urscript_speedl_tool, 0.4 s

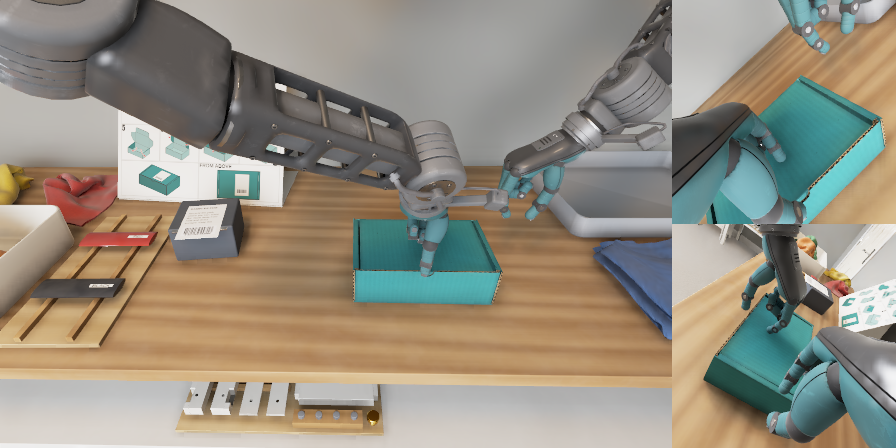R 303 342 545, -3 100 0, -100 -3 9, 12, tips 15 28 124, 15 67 125, 6 43 74, -10 40 65. L 141 384 481, -1 100 -6, -26 -6 -96, 31, tips 15 -15 124, 15 -79 125, 6 -44 74, -10 -40 66. Base. Camera 471, -1 55 83, 100 1 0

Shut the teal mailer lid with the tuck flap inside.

speedl(in_tool([0.000, 0.000, 0.000, 0.00, -0.01, 0.00]), a=5) # right
rq_move(218) # right
set_thumb([0.001, -0.007, 0.002]) # right
set_index([0.000, 0.005, 0.001]) # right
set_middle([0.000, 0.000, 0.000]) # right
set_ring([0.000, 0.000, 0.000]) # right
speedl(in_tool([-0.006, 0.006, -0.024, 0.03, 0.00, -0.02]), a=5) # left
rq_move(166) # left
set_thumb([0.000, 0.000, 0.000]) # left
set_index([0.000, 0.000, 0.000]) # left
set_middle([0.000, 0.000, 0.000]) # left
set_ring([0.000, 0.000, 0.000]) # left
set_base([0.000, 0.000, 0.000])
